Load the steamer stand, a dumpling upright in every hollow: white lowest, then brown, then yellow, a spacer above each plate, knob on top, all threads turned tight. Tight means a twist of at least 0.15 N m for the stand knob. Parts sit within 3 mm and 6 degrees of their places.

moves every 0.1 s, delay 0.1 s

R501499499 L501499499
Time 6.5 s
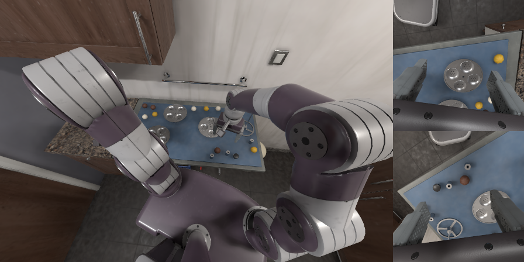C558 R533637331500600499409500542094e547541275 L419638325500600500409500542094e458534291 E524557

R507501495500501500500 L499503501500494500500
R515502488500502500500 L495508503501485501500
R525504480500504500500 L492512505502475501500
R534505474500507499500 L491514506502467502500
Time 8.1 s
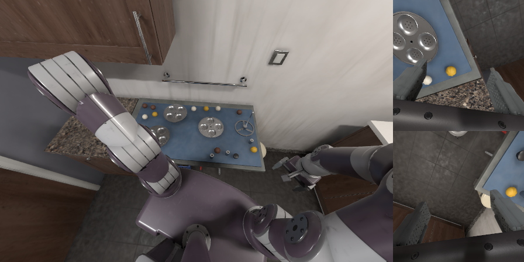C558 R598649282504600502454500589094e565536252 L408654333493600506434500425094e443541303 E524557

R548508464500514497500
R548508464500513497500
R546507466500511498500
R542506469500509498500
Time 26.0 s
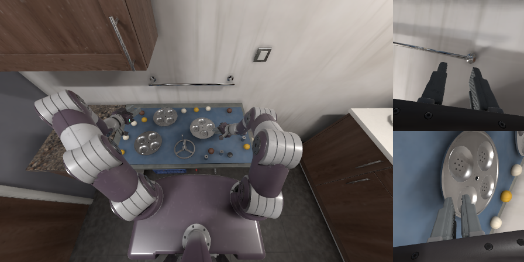C558 R531704379446573541441432544014e558599325 L409649387533534588406500535036e411569311 E500557

R501515496
R501516497500501501500
R499514499
R497512500
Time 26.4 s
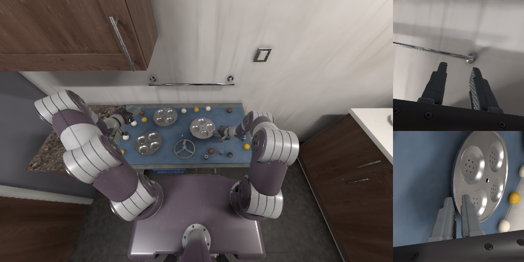C558 R531711378445573541442432544014e558605325 L409649387533534588406500535036e411569311 E500557

R496507502
R495503504
R493501505
R493501504 L500499500
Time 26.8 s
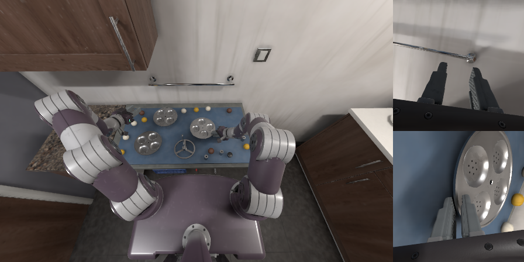C558 R528713380445573541442432545014e556608327 L408649387533534588406500535036e411569311 E500557

R495502503
R497502502501500500486
hold
hold
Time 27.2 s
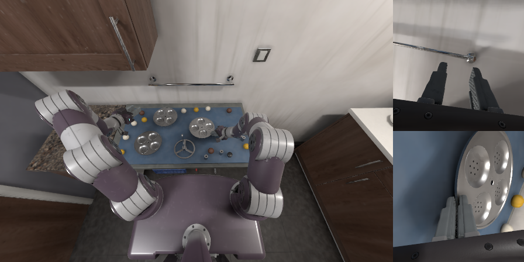C558 R527713381445573541442432544006e555608327 L408649387533534588406500535036e411569311 E500557

hold
hold
hold
hold
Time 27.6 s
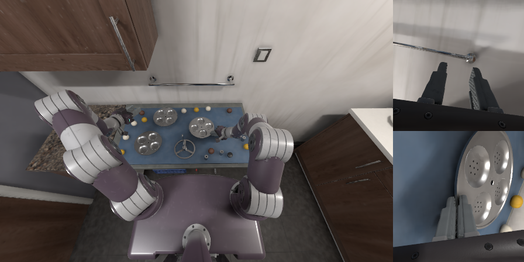C558 R527713381445573541442431544006e556608327 L409649387533534588406500535036e411569311 E500557

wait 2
R502494498
R503487497
R503482498
R503479498
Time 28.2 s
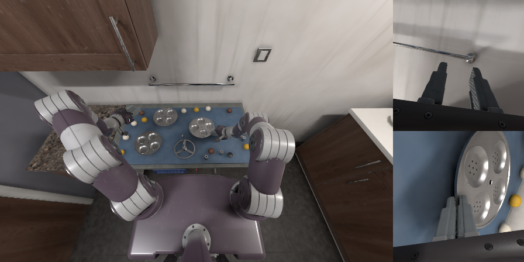C558 R528709380446573541442432544006e556604325 L408649387533534588406500535036e411569311 E500557

R502473498
R500467499
R498464501
R497463501
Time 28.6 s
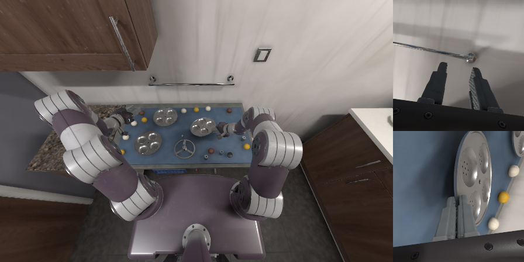C558 R528695380446573541442432544006e555592323 L408649387533534588406500535036e411569311 E500557

R498464501
R499466500499499500500
R500470499496499496500
R500474499493500491500
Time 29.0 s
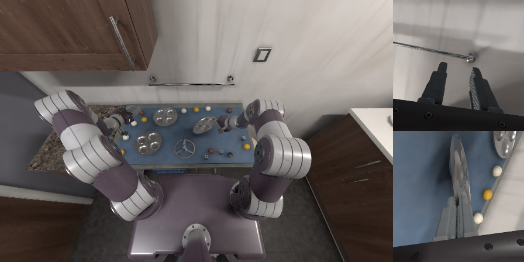C558 R527682380446574540441433545005e554579319 L409649387533534588406500535036e411569311 E500557

R500478499490500487500
R500480500489500485500
R500483500490500486500
R501487500491500487500
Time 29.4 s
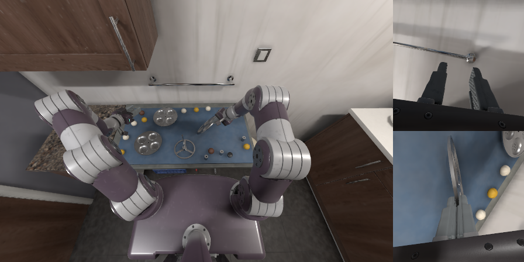C558 R528673380465590526428456554005e548566321 L409649387533534588406500535036e411569311 E500557

R501491500493500490500
R501494500496500494500
R501497499498500497500
R501499499500500499510
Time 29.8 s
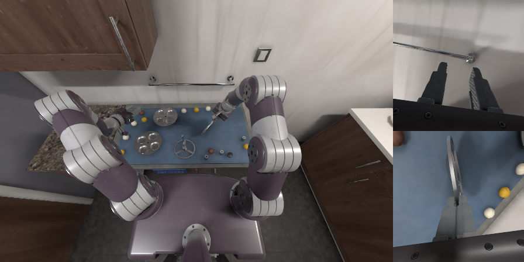C558 R528670380475595518424469557005e544564322 L409649387533534588406500535036e411569311 E500557

R501499499500500500505
R501499499
hold
R500501499
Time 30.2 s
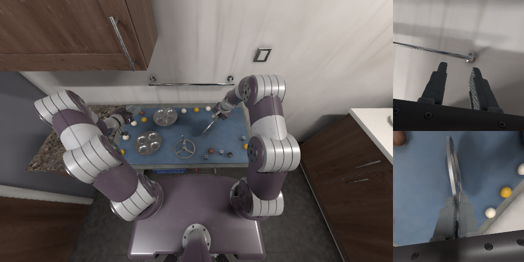C558 R528670380475595518424469557009e544564323 L409649387533534588406500535036e411569311 E500557

R499505500
R498509501
R499508501
R499505500
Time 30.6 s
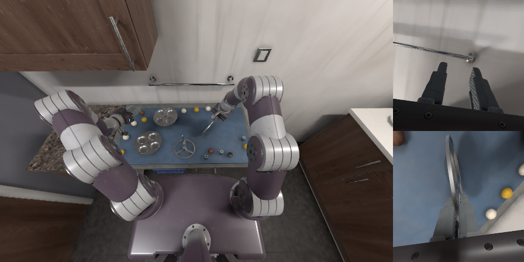C558 R527673381475595518424469557009e544566324 L409649387533534588406500535036e411569311 E500557

R500503499
R500501499501500501491
R501499499
R501499499500500500500
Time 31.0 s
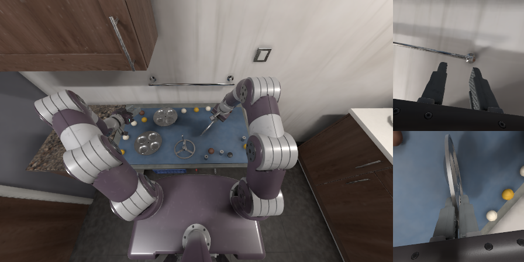C558 R526674381475595519424468557005e544567324 L409649387533534588406500535036e411569311 E500557

R501499499
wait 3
R501498499
R502498498
R502498498
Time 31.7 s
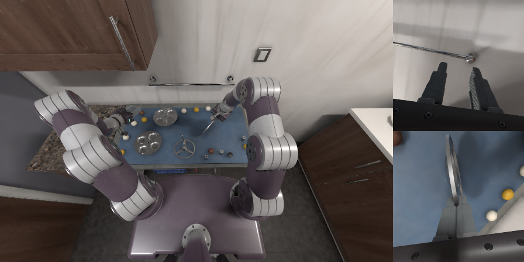C558 R527674381475595518424469557005e544567324 L409649387533534588406500535036e411569311 E500557

hold
hold
R500489498501499498500
R500479497502498495500
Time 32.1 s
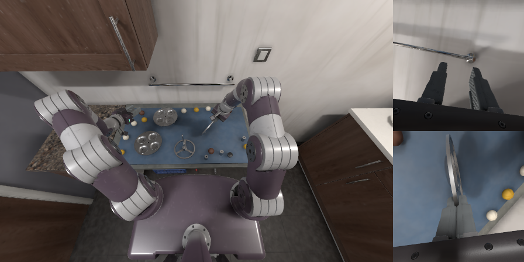C558 R527673380476595519423470557005e543565323 L408649387533534588406500535036e411569310 E500557

R499479496505498490500
R498484495509498487500
R496486497515503491500
R495488498519509498500
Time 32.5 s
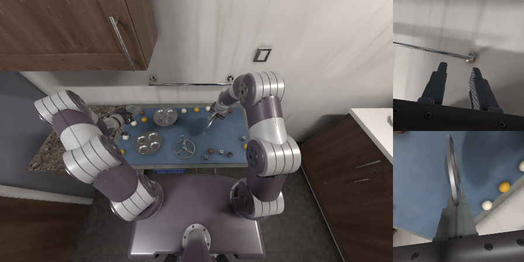C558 R526665380491594533419474553005e538557316 L409649387533534588406500535036e411569311 E500557

R494490498520512507500
R493491499520513513500
R493492499520512514500
R495492500520509514500
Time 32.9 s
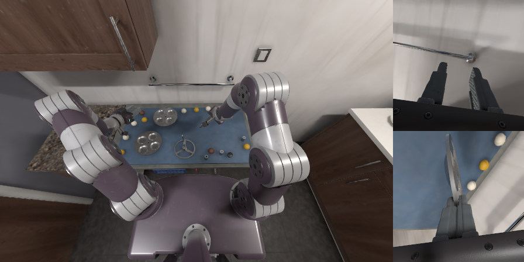C558 R523662380487578562436446554005e537556311 L409649387533534588406500535036e411569311 E500557

R496491500520507513500
R496491499521506513500
R496491498522504512500
R495491498522501510500
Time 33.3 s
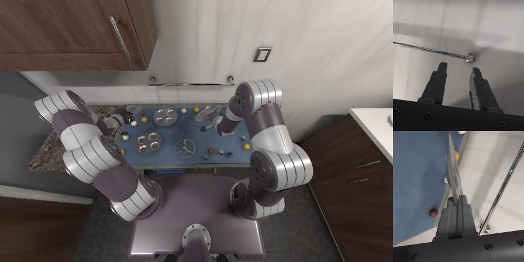C558 R521658380481551584453420538005e536562313 L409649387533534588406500535036e411569311 E500557

R495491498522500509500
R495491497523499508500
R495491496523498507500
R494491495523496507500
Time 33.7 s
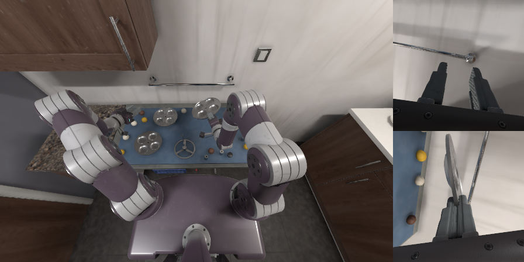C558 R517654378475513596465406503005e534576318 L409649387533534588406500535036e411569311 E500557

R493492494522493507500
R494493494521491507500e508539507 Le500500501
R494494493520488507500e513537504 Le500500502
R493494491518486507500
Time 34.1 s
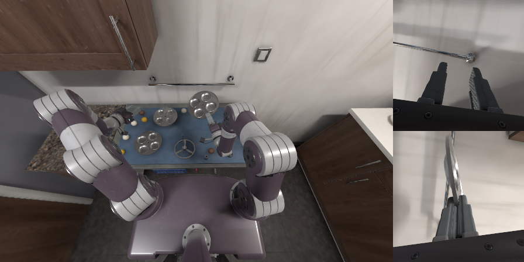C558 R514651376463484591476407474005e537592322 L409648387533534588406500535036e411568311 E500557

R492494490515483507500 L501498499500500500500
R491496490513481506500
R492498490510479505500
R492499490507477504500
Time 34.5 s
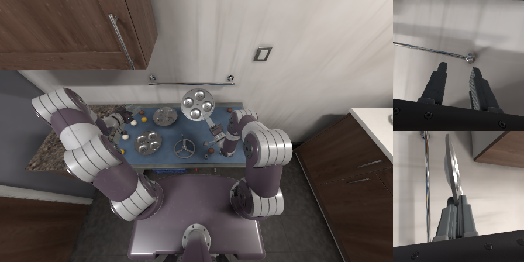C558 R510649372441463572496412452005e545602325 L409648387533534588406500535036e411567311 E500557

R492500490504476502500
R492500490502475500500
R492502489499475497500
R492503490496477494500
